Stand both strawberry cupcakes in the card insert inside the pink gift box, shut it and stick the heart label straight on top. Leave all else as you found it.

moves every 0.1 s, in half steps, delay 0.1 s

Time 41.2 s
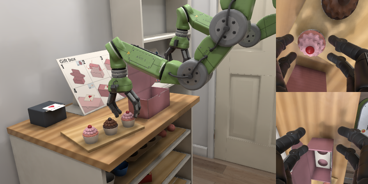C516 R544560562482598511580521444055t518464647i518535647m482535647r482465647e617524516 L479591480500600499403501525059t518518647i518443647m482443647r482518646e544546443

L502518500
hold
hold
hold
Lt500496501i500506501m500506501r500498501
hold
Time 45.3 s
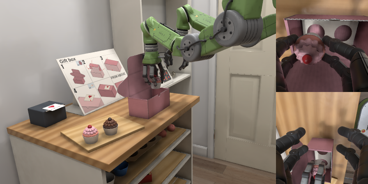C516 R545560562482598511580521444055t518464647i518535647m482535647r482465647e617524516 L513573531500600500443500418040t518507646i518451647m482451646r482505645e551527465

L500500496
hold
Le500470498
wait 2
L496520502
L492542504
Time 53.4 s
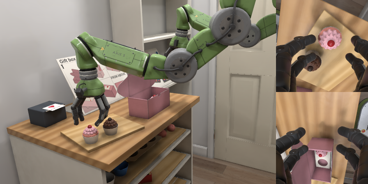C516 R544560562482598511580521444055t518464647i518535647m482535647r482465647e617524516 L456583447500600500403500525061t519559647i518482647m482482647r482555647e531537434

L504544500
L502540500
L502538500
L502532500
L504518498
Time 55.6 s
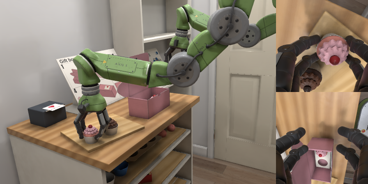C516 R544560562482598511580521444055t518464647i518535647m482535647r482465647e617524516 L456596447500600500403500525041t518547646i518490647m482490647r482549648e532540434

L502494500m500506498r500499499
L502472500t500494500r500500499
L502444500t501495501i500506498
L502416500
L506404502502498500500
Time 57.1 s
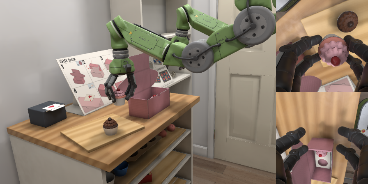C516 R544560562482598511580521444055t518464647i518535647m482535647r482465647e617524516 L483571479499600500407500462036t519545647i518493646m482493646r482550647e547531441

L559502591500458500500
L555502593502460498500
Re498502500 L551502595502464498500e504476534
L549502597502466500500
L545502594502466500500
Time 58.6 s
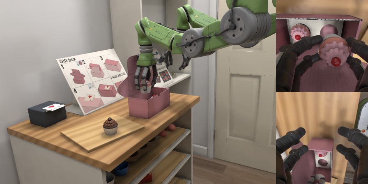C516 R544560562482598511580521444055t518464647i518535647m482535647r482465647e617524516 L506573521499600500443500418039t517549646i518494645m482493646r482548646e550523459

hold
L500498496
hold
hold
hold
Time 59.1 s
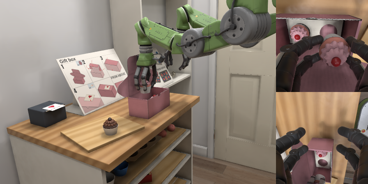C516 R544560562482598511580521444055t518464647i518535647m482535647r482465647e617524516 L506573521499600500443500418037t518548646i518495645m482493646r482548646e550523459

L496520502
L494542506
L494558504
L498562502
L500560498
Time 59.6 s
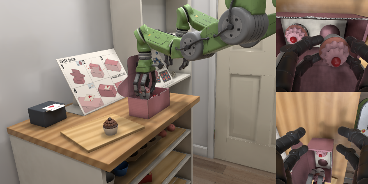C516 R544560562482598511580521444055t518464647i518535647m482535647r482465647e617524516 L505583522500600500443500418037t518548646i518495645m482493646r482548646e550525460

L502552498
L502538498
L502528498
L502524498
L500522498
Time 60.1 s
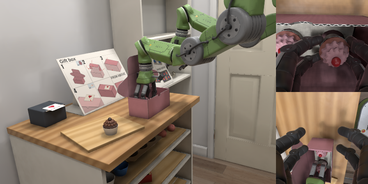C516 R545560562482598511580521444055t518464647i518535647m482535647r482465647e617524516 L505594522500600500443500418037t518548646i518495645m482493646r482548646e550530459

hold
L500502498
L502498498
hold
hold
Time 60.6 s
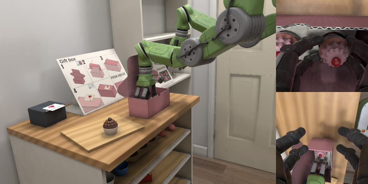C516 R544560562482598511580521444055t518464647i518535647m482535647r482465647e617524516 L504597522499600500443500418037t518548646i518495645m482493646r482548646e550530459

hold
Lt500509499i500497500m500497500r500506500
hold
Lt500509499r500506500
Lt500505499i500497500m500497499r500506499
Lt500501501i500496501m500497500r500504500
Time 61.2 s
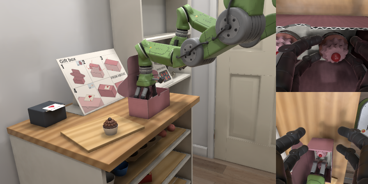C516 R544560562482598511580521444055t518464647i518535647m482535647r482465647e617524516 L505596522499600500443500418049t518557645i518492645m482491646r482553647e550530459

Li500496501m500496500
Li500495501m500496501
Lt501500501i500496501r500499500
Lm500498501r500499500
hold
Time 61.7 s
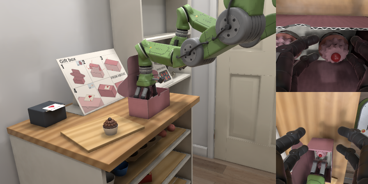C516 R544560562482598511580521444055t518464647i518535647m482535647r482465647e617524516 L505596522499600500443500418055t519558647i518486646m482486646r482556646e550530459

hold
Rt500506500i500494500m500494500r500506500 L502478498t500487500i500495500m500495500r500494500
Rt500512500i500489500m500489500r500511500 L502456498t500482500r500488500
Rt500513500i500488500m500488500r500512500 L502438498t500483500r500487500
Rt500512500i500488500m500488500r500512500 L502434498t500488500r500487500
R498494500496498502500t500507498i500491498m500491498r500509498 L504432496t500488500r500488500
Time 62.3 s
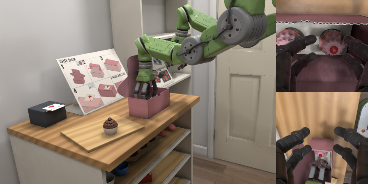C516 R544560562482598511580521444037t518474647i518527647m482527647r482473647e617524516 L505589522499600500443500418044t519542647i518482647m482482646r482547646e550528459

R496490504492498506500t500503500i500498500m500498500r500502500 L506432492t500488500r500488500
R492486508488498507500t500503499i500496499m500496499r500504499 L505424482502510500500t500488500r500488500
R490486507484496507500t500510497i500487496m500487496r500513496 L500418470506524500500t500487500r500488500
R488482509482494509500t500500501i500499500m500499500r500501500 L492436458510540503500t500494500r500488500e506500466
R486478509479494513500t500498501i500502501m500502501r500498501 L484462451512550505500t500494500r500489500e506516460
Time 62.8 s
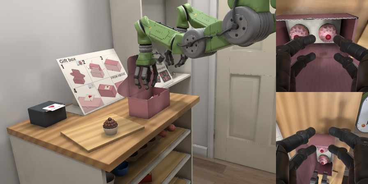C516 R543558564478597502580519444018t518483646i518517645m482517645r482483645e615523519 L505570519499600503437501422027t519525647i518481647m482481647r482530646e551523456

R481478511477494513500 L483478447512554505500t500495498i500508497m500508497r500493498e506522462
R475478513475494511500e476476539 L481478447514556505500t500498500i500499500m500501500r500499500
R465486514474496507500t500499500e464472546 L481480447514556505500i500499500m500499500r500499500
R453492516476496503500 L481480449514556505500
R445502513478498497500 L481482449512556505500i500498501
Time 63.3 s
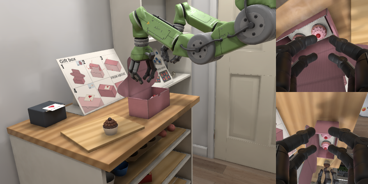C516 R536553567469593481581515444021t518481647i518519646m482519646r482481646e608519528 L501562507499599516408505460020t519519647i518483646m482483646r482521646e553527446

R443506509480500493500 L481478449514554507500
R450516503484500491500 L481478449514554507500
R458520498488500493500 L478478451514556505500
R470524490 L466480462514556503500e466480494
R483528487 L449486477516554501500e446470503
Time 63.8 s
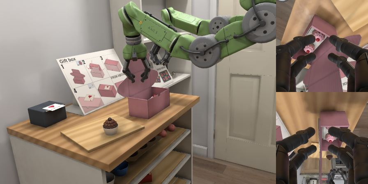C516 R523556569475590464583501444022t518481647i518519646m482519646r482481646e595514540 L495557495505596528400503509022t519519647i518481647m482481646r482520646e552528440

R491528486500500500500 L424492504516552499500e413464520
R493526488 L409498525516550495500
R493522490 L424514536514540495500
R494520492 L452530538510526499500
R498516492 L486542531506512500500
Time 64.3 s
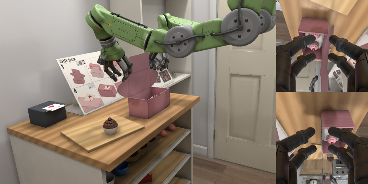C516 R519563566476590464583500444022t518481647i518519646m482519646r482481646e593517539 L477556497523591535415502552022t519519647i518481647m482481646r482520646e531519445

R503514490 L509540524
R503512490 L517536517
R502512492 L515530513
R500508496 L508518506
hold
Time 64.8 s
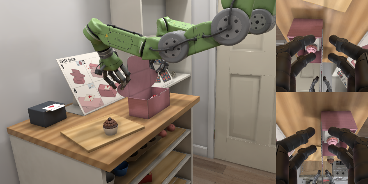C516 R518567564475590464583500444022t518481647i518519646m482519646r482481646e593519538 L477566503525590536418500557022t519519647i518481647m482481646r482520646e530524448

L500500500
hold
hold
hold
R504498498
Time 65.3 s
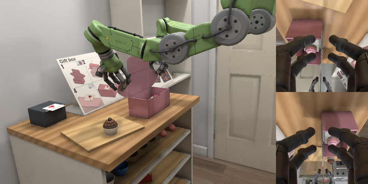C516 R518567564475590464583500444022t518481647i518519646m482519646r482481646e593519538 L477568503525590536417500556022t519519647i518481647m482481646r482520646e530525448

R504498498 L506498500
L504498500
R502498498
L502498498
hold
Rt500505500i500496500m500496500r500504500 Lt500494500i500505500m500504501r500496501
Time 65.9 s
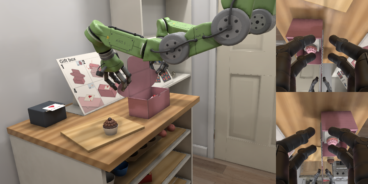C516 R518567564475590464583500444022t518481647i518519646m482519646r482481646e593519538 L477567504525590536417500556022t519519647i518481647m482481646r482520646e530525448

hold
Rt500505500i500496500m500496500r500504500 Lt500494500i500506500m500504500r500496500
Rt500505500i500496500m500496500r500504500 Lt500494500i500506500m500506500r500494500
Rt500505500i500496500m500496500r500504500 Lt500494500i500506500m500506500r500494500
Rt500505500i500496500m500496500r500504500 Lt500494500i500506500
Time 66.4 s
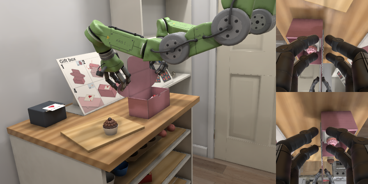C516 R518567564475590464583500444010t518488647i518514646m482514646r482486646e593519538 L477567504525590536417500556008t519511647i518488647m482486647r482514647e530525448

Rt500505500i500496500m500495500r500504500 Lt500494500i500506500m500506500r500494500
Rt500505500i500496500m500496500r500504500 Li500506500m500506500r500494500
Rt500505500i500495500m500495500r500505500 Lt500499499i500501499m500506499r500494499
Rt500503500i500495500m500495500r500505500 Lt500496498i500506497m500504498r500496498
Rt500500499i500501500m500495500r500505500 Lt500492496i500511495m500508496r500492496
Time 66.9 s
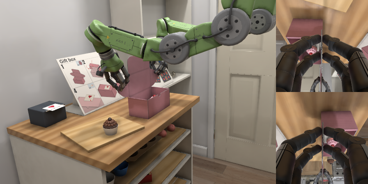C516 R518567564475590464583500444000t518494647i518509647m482508647r482492647e593519538 L477567503525590536417500556000t519507647i518491648m482492647r482508647e530525448

Rt500504498i500495498m500496498r500504498 Lt500489495i500515493m500512493r500488493
Rt500508496i500490495m500492495r500508495
Rt500511495i500485493m500487493r500512493
R504498496500508500500 L504498496500492500500
R510498493500524500500i500487494r500511495 L510498493500478500500r500489495
R515498487500538502500 L519498489500464500500
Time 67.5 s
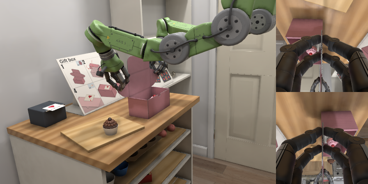C516 R518567564475590464582500442000t518495646i518508646m482507646r482494646e594520537 L477567504524590536416500555000t519506647i518493647m482493646r482507646e531525447

R519498483500546502500 L525498487500454500500
R521498479500552500500 L529498489502448500500
R519498477500554500500 L528498493502446500500
R515500477500554500500 L526498495500446500500
R511500477500552500500 L526500497500448500500
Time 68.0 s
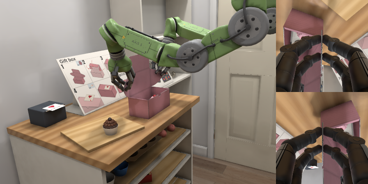C516 R522567560462590478552501415000t518495646i518508646m482507646r482494646e605528527 L482567501507590543402500518000t519506647i518493647m482493646r482506646e544532441

R509500474500552500500 L528500501502448500500
R509500474498554500500 L528500503502448498500
R507498472498554502500 L528498505502448498500
R503498472500554502500 L528498507500448500500
R499500472500554500500 L528498509500446500500r500491496
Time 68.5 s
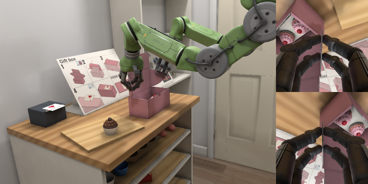C516 R524567554456590497508500400000t518495646i518508646m482507646r482494646e614534517 L488567502488590542404500471000t519506647i518493647m482493646r482506646e558536436

R497500472500554500500 L525498513500446500500
R495500474498552500500 L523500515502448500500
R493500474498552502500 L521500517502448500500
R493500474500552504500 L521500517504448502500
R493502474504552508500 L521502517506448506500
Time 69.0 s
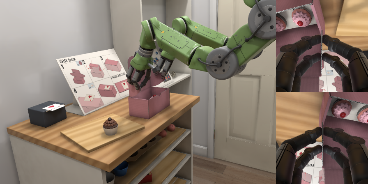C516 R523567548459590517461500408000t518495646i518508646m482507646r482494646e617536512 L494568505470590532428500431000t519506647i518493647m482493646r482506646e565536434

R501510474509542516500 L526510509513460515500
R515522477518524531500 L528522495523478527500
R525530479526508541500 L529530485528492539500
R527534481528502545500 L527534481530498546500
R523532485526500541500 L523532485528500541500
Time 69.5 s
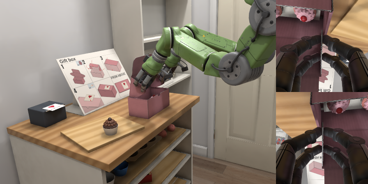C516 R523571543451577540436499423000t518495646i518508646m482507646r482494646e629542508 L499571506446578532451502413000t519506647i518493647m482493646r482506646e575540424

R514528491520498533500 L515528489522500533500
R508520494513498521500 L508520494515502521500
R502512498505500510500 L502512498
L500504500502500502500
hold
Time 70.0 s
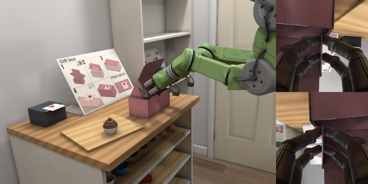C516 R526576540434556550437496422000t518495646i518508646m482507646r482494646e645545507 L502576504430556544450505414000t519506647i518493647m482493646r482506646e583542409

hold
hold
Lt500489495i500515493m500511496
hold
R500500500 L498502500
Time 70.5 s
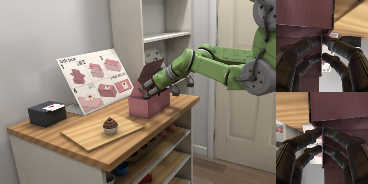C516 R526576540434556550437495422000t518495646i518508646m482507646r482494646e644545507 L502576504430556544450505414000t519506647i518493647m482493646r482506646e582543409

hold
R500500500
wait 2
Lt500494497i500508496m500506497r500496498
Lt500499500i500501500m500501500r500500501
Lt500501500i500499500m500499500r500501500
Lt500502500i500498500m500498500r500502500
Lt500502499i500498499r500502499
Lt500503500i500497500m500497500r500503500
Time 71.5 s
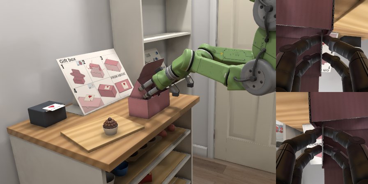C516 R526577541434556550437496422000t518495646i518508646m482507646r482494646e644545507 L501576504430556544450505414000t519508647i518491647m482491647r482508646e582543409

Lt500508500i500494500m500493500r500507500
Lt500508499m500495500r500505500
Lt500507499r500504500
Lt500502500
L510492495t500499500
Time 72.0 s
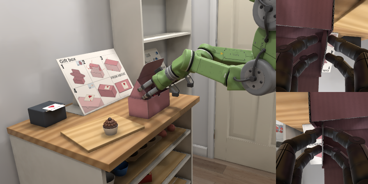C516 R526576541434556550437495422000t518495646i518508646m482507646r482494646e644545507 L501577504430556544450505414015t519517646i518485647m482486647r482514646e582543409

L523482485
L533470480494504502500t500498500
L535464478486512505500
L533462480474524507500
L525462481464534508500
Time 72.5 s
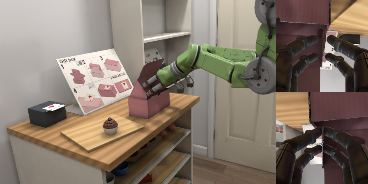C516 R526576541434556550437496422000t518495646i518508646m482507646r482494646e644545507 L507571501430557544447500415014t519515646i518485647m482485647r482514646e584540404

L517462485457538510500
L515462487455540512500
Rt500509496m500487494r500510496 L517464489455540512500
Re500498500 L517462489455540512500e493504516
L516460491455542510500e487510525
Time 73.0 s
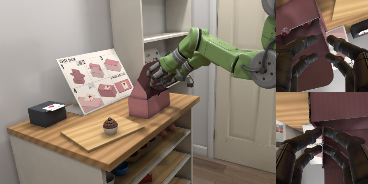C516 R526576541434556550437496422000t518495646i518508646m482507646r482494646e644545507 L512562497439567543424468443014t519515647i518485647m482485647r482514646e585536403

L516456501455542510500e480508537
Re500500500 L513450515456544508500e469496553
L513442529458544506500
L512436541460546504500
L512434549460546504500
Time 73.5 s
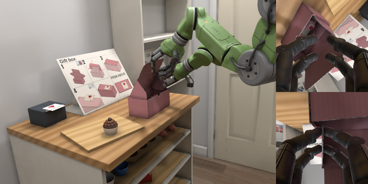C516 R526576540434556550437496422000t518495646i518508646m482507646r482494646e644545507 L516550498448577537415447492014t519515647i518485647m482485647r482514646e579536414

L507442556462546504500
L501456564464544504500
L497476562472538503500
L493492556480528503500
L494502538490518501500
